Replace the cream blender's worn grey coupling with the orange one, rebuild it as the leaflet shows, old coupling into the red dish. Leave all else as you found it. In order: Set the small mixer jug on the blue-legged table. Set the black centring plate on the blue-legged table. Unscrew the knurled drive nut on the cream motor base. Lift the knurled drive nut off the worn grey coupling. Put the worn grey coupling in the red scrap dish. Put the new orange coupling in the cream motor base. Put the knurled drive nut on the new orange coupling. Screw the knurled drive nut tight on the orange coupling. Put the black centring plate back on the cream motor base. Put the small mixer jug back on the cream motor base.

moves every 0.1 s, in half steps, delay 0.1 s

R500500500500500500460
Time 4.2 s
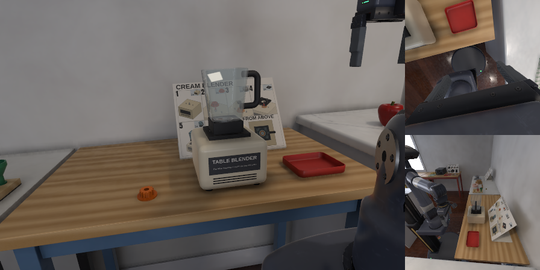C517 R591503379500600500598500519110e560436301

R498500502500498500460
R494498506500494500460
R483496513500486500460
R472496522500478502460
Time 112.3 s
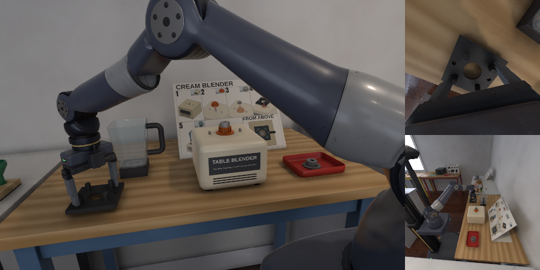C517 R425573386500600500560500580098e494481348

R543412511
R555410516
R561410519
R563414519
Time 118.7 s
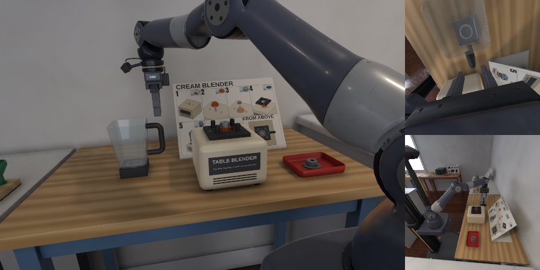C517 R460535432500600499485501599042e515475368

R502508498502502500500
R504520498
R504534498
R504544498
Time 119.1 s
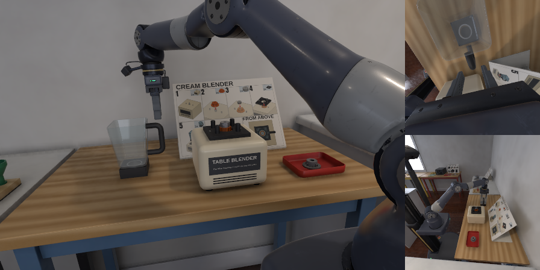C517 R461540432500600500486500599042e515475367

R502550498
R502550498
R502550498
R502546500
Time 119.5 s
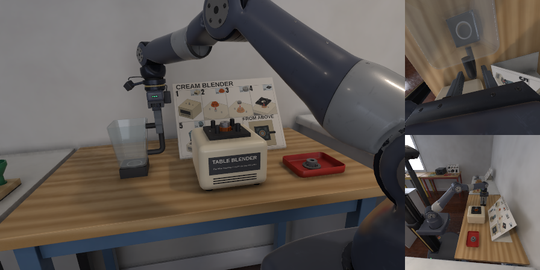C517 R461551432500600500486500599042e515477368

R502536500
R502524498
R504510498
R502502498
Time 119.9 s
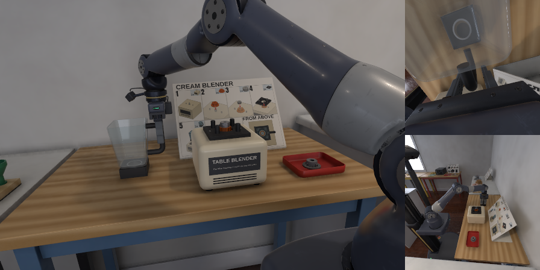C517 R461557432500600500486500599042e514478369

R502498498
R502498498500502500460
R502496498500502500460
R502498498500500500461
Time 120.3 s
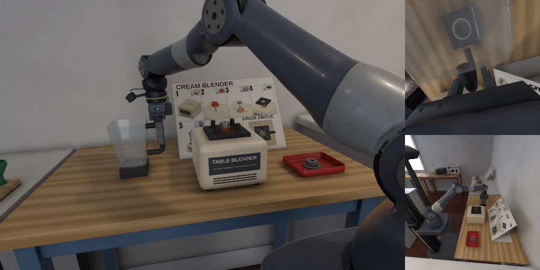C517 R461558432500600500487500599030e514478369

hold
hold
hold
R502496498
R502486498
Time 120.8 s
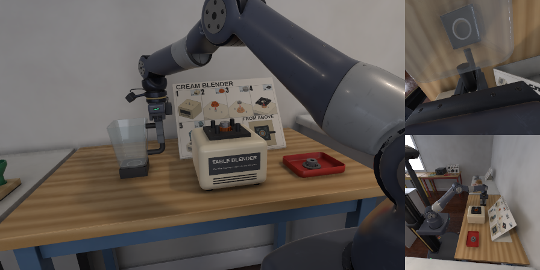C517 R461558432500600500486500599018e514478369

R502472498
R500452500
R502440500500500504500
R502446498
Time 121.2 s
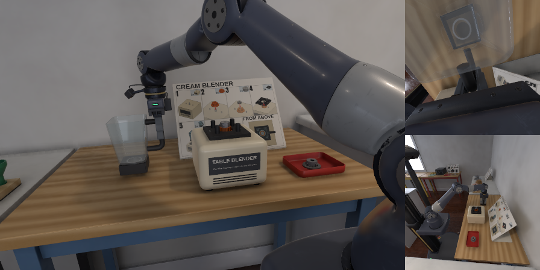C517 R461553432501600500486500599018e514478369

R502464498
R500480498
hold
hold
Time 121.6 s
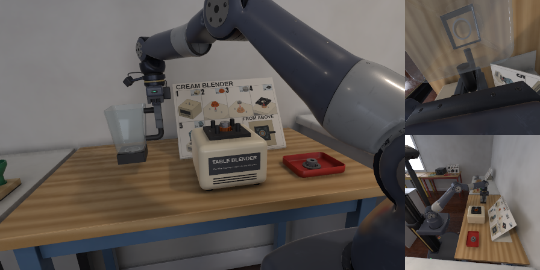C517 R461545432501600500486500599018e515476368

hold
R510486497
R522476496500500504500
R543458491
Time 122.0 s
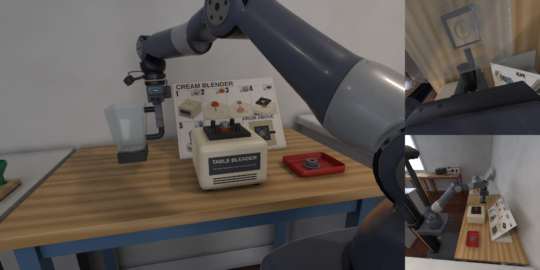C517 R463543432500600500486500599018e517473367

R559444488
R571430485
R575426484
R581422484
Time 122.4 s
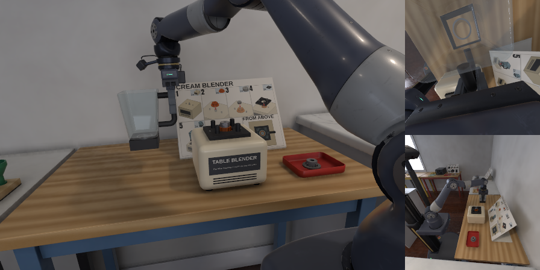C517 R477530430500600500486500599018e527461361

R581424484
R582430482500500502500
R586436482
R594442481
